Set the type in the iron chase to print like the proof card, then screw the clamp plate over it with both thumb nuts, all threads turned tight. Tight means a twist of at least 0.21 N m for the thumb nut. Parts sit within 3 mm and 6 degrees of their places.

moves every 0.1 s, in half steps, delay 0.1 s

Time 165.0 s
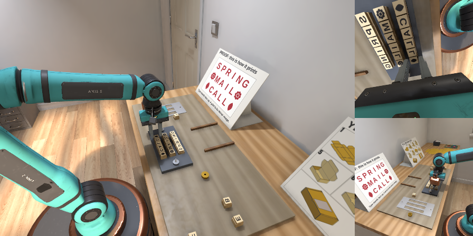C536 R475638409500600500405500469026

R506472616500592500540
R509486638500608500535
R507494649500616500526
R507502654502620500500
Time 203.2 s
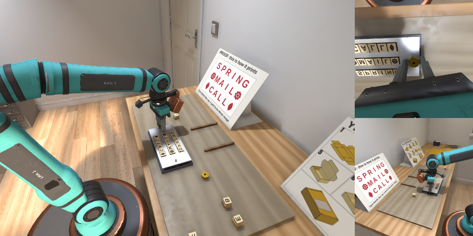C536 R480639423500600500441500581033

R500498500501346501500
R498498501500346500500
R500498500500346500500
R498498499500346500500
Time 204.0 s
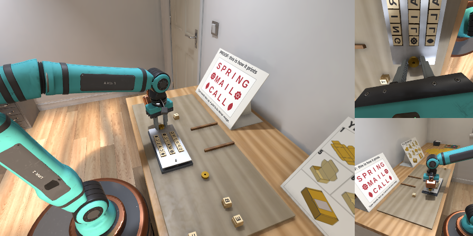C536 R480638423500600500422500437033

R499498499500348500500
R499498498500350500500
R498500501500366500500
R498500500500390500500
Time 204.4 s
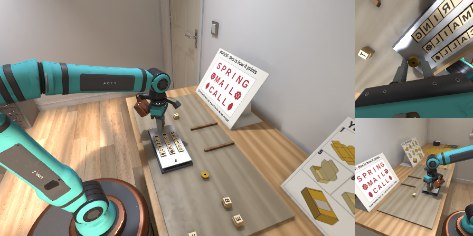C536 R480638423500600500490500400033

R498498500500428500500
R498498500500460500482
hold
hold
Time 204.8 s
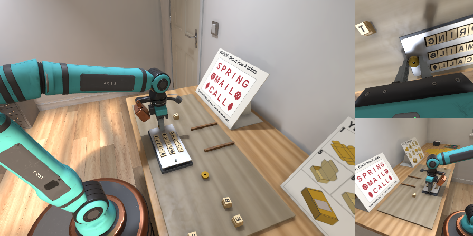C536 R480639423500600500530500404026

hold
R498498499500504500500
R498498499500524500500
R498498499500552500500
R498498499500590500500
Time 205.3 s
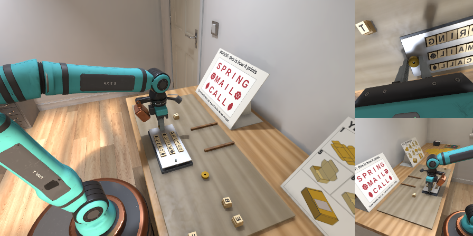C536 R480639423500600500529500404026

R498498500498620500500
R498498500500640500500
R498498498500648500500
R500498498500652500500
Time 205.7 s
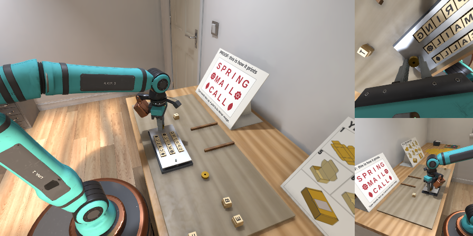C536 R480639423500600500476500403026

R499498498500652500500
R499498498500654500500
R499498499500654500500
R498498499500654500500
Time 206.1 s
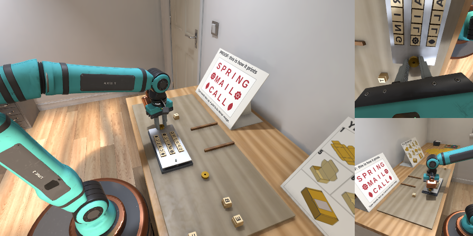C536 R480639424500600500414500449026

R498498499500654500500
R498498498500654500500
R498498498500654500500
R498498499500654500500
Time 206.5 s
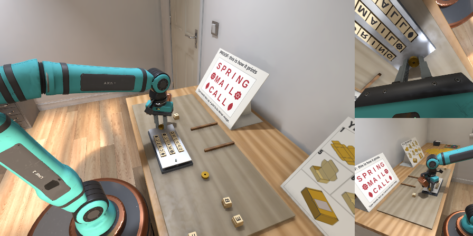C536 R480639424500600500404500527026

R497498499500654500500
R497498500500654500500
R498498499500654500500
R498498499500652500500
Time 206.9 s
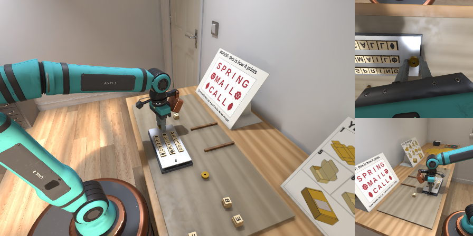C536 R480639423500600500453500588026

R498498499500652500500
R498498500500654500500
R498498498500654500500
R497498499500654500500
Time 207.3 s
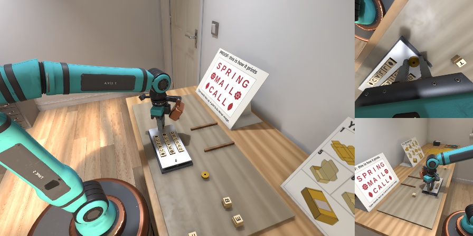C536 R480639423500600500531500595026

R497498499502654499500
R497498500502654499500
R497498500500654500500
R498498499498654499500
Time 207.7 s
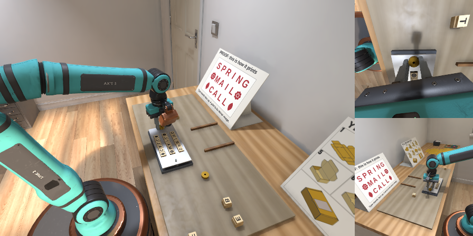C536 R480639423500600500590500543026

R498498500498654500500
R498498500500640500500
R498498500500620500500
R498498501500586500500
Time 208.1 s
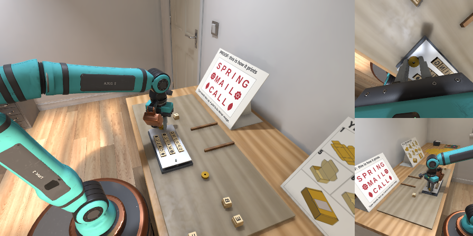C536 R480639423500600500594500466026

R498498501500552500500
hold
hold
hold
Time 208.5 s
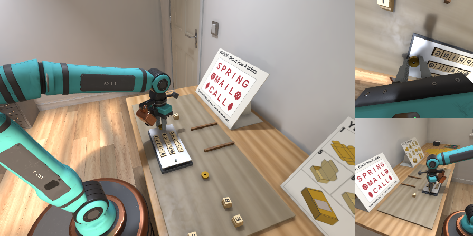C536 R480639423500600500575500434026

hold
R499498499500500500514
R499498499500500500507
hold
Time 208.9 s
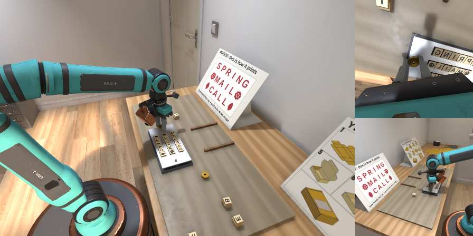C536 R480639423500600500574500433032

R499498499500486500500
R499498501500464500500
R499498501500432500500
R498498501500398500500
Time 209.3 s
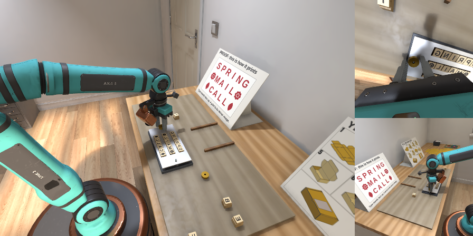C536 R480639423500600500578500437033

R497498499500372500500
R497498499499358498500
R498498499499352498500
R498498498500352498500
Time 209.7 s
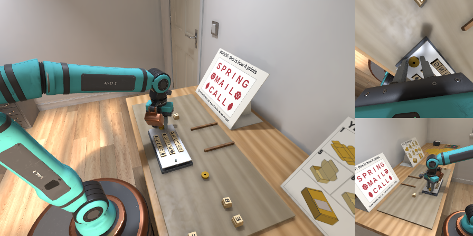C536 R480639423500600500599500490033

R498498500500350500500
R498498499500350500500
R500498500502350501500
R498498499502350501500
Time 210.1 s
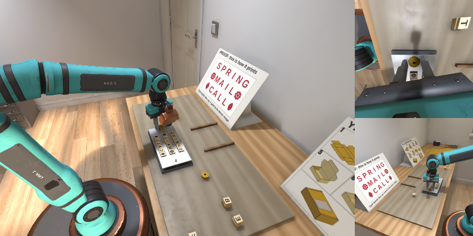C536 R480639423500600500578500563033

R499498498500352500500
R497498499502350499500
R498498501502350499500
R498498500502350500500
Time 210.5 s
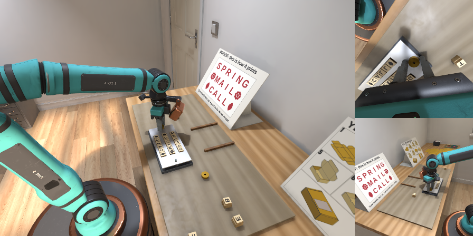C536 R480639423500600500511500599033

R498498500500364500500
R498498499500386500500
R498498499500420500500
R498498499500454500482
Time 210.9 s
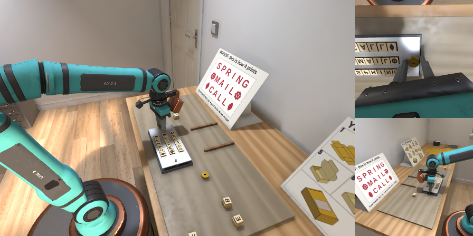C536 R480639423500600500441500581033

hold
hold
hold
hold
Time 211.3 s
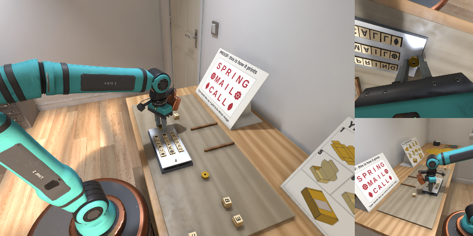C536 R480639423500600500426500568026

R499498499500512500500
R499498499500532500500
R499498499500566500500
R499498499500598500500
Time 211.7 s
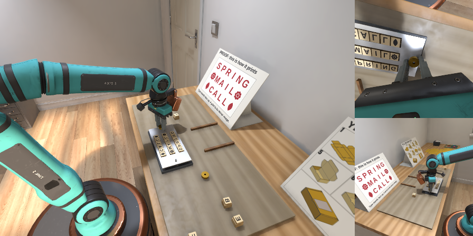C536 R480639423500600500432500573026

R498498499500624500500
R498498499500636500500
R498498499500642500500
R498498500500642500500
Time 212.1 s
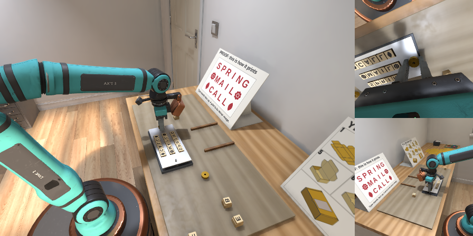C536 R480639423500600500487500599026

R498498500500644498500
R498498498500644498500
R499498498500644500500
R499498498500644500500
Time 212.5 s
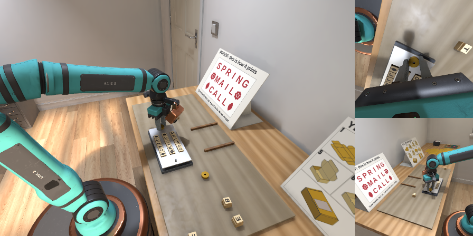C536 R480639423500600500558500581026

R499498498500634500500
R498498499500620500500
R498498499500600500500
R498498499500580500500
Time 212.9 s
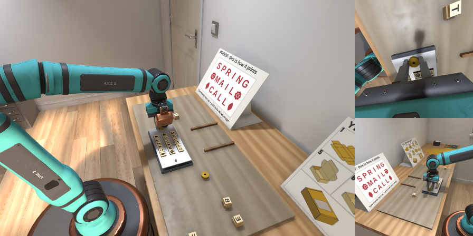C536 R480639423500600500597500525026

R498498498500562500500
R498498498500546500500
R498498498500530500500
hold
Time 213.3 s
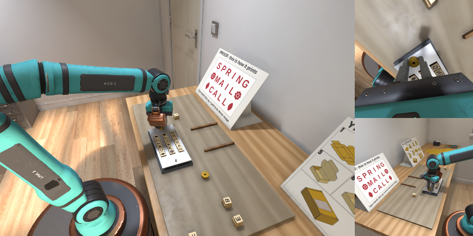C536 R480639423500600500600500493026

hold
R498498498500504500500
hold
hold
R498498498500502500515
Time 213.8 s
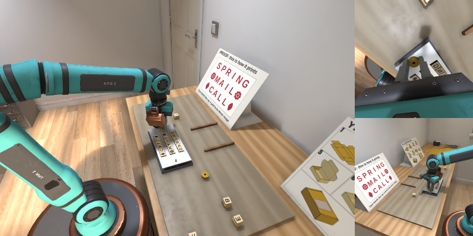C536 R480639423500600500599500488026

R498498498500502500508
hold
R498494500
R500486500
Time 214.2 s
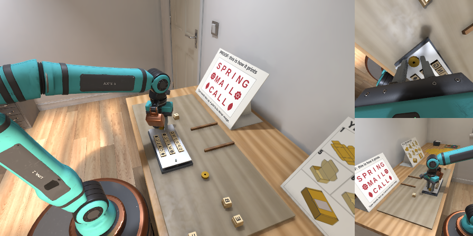C536 R480639423500600500599500487034

R500474498500498500500
R501462496500496500500
R510458483500482500500
R522464465500464500505
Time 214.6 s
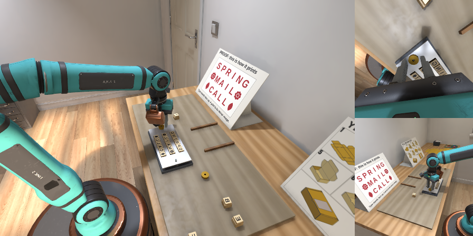C536 R480635423500600500599500488034

R540476441500438500500
R555488419500414500497
R566494403500396498500
R573498395498386498500
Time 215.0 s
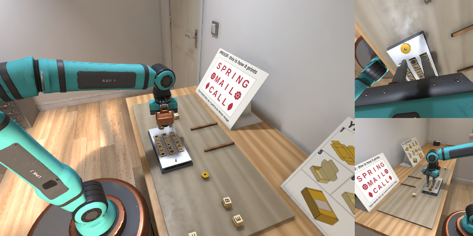C536 R486632415500600501598500520036

R574498390499382498500
R575498387498380499500
R576498387498380499500
R576498386499380499500
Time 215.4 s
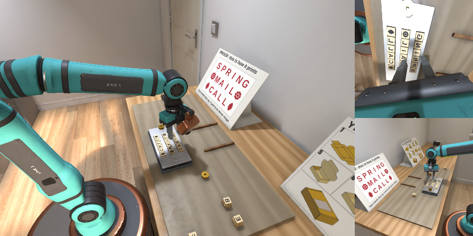C536 R497632399499600501569500573036

R578500386499378498500
R578500383499378498500
R580504384499376498500
R580508383500376498500
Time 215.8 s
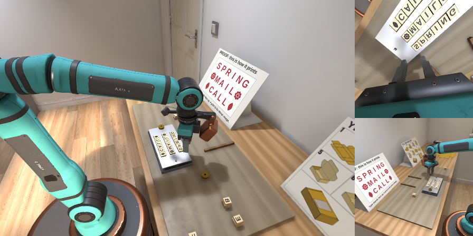C536 R509632382499600501512499599036

R573512389500382498500
R564516403498396498500
R549516425499420498500
R531514450498448499500
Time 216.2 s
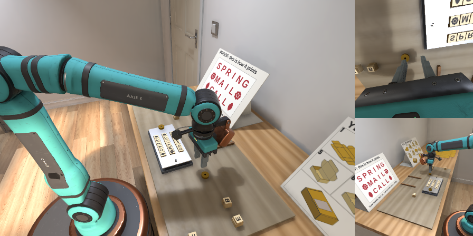C536 R520634366499600501454499589036

R516510472498472499500
hold
hold
R500500500
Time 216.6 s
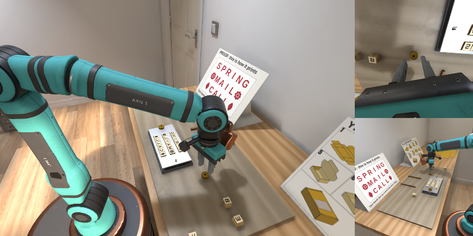C536 R523636361500600500439500579036

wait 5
R499498502
hold
hold
R497508500500504500500
R497518500500510500500
R497530500500514500500
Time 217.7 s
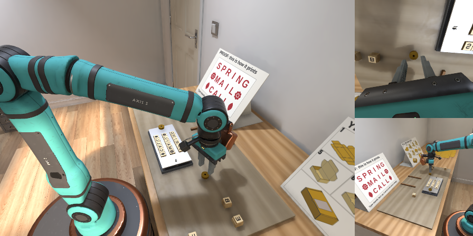C536 R524636361500600500439500580036

R498536499500516500500
R498538499500512500500
R498538499500508500500
R497530501
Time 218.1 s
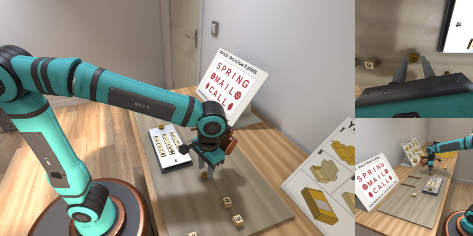C536 R524641361500600500446500584036

R497522501
hold
hold
hold
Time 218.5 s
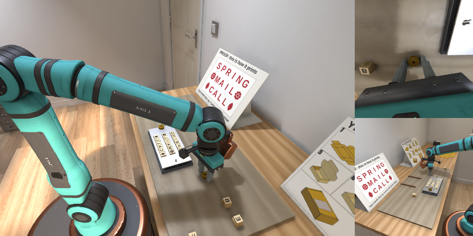C536 R524645361500600500447500585036

R498498499500500500479
hold
hold
hold
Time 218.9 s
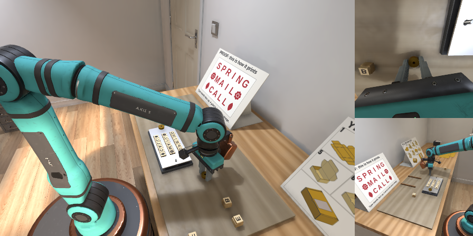C536 R524646361500600500447500585026

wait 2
R497488501
R497478501
R497458501
R497444501500498500500
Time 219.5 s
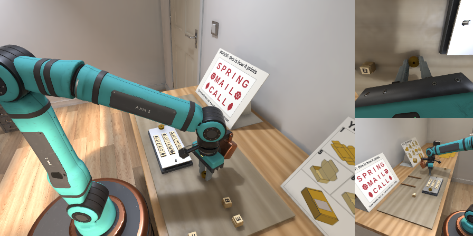C536 R523644361500600500447500585026

R493434503500486500500
R489436507500470500500
R478450512500444500500
R470466515500420500500
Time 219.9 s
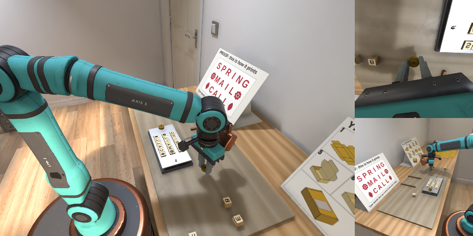C536 R523635361500600500440500580026

R458482520500396500500
R450492524500376500500
R445496526500364500500
R444496527500356500500
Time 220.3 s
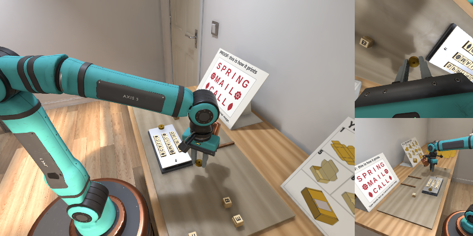C536 R517632364500600500408500538026

R443498526501354502500
R443498526502352502500
R444500527502354502500
R442500527502354501500
